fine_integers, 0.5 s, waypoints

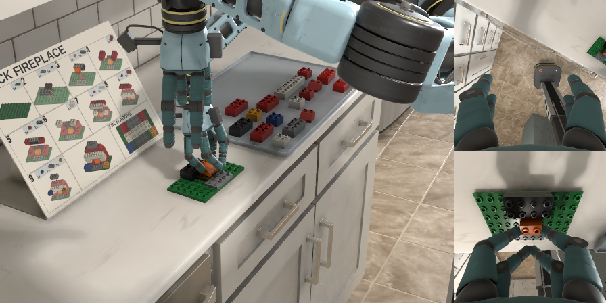R 468 -126 960, -26 13 -96, -46 -89 1, 25, tips 18 -19 130, 19 22 131, -19 5 131, -19 -5 131. L 452 291 1274, 0 0 -100, 0 -100 0, 112, tips 19 66 131, 19 -66 131, -19 -66 131, -19 66 131. Base. Camera 315 1206 1726, 8 -87 -48, -100 -8 -1
46763,-12569,96012,-29597,7175,4443,2459,1848,-1923,12978,1857,2156,13077,-1857,466,13122,-1857,-464,13114,45234,29089,127381,31399,29,-32,11170,1858,6611,13104,1857,-6609,13104,-1857,-6609,13104,-1857,6615,13101,0,0,0

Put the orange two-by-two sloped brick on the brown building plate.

47162,-12535,95812,-29750,7108,4487,961,1849,536,11769,1857,-1743,10779,-1857,-3193,10135,-1857,3265,10133,45301,29055,127355,31400,37,-17,11170,1858,6611,13104,1857,-6609,13104,-1857,-6608,13104,-1857,6615,13101,11,23,2
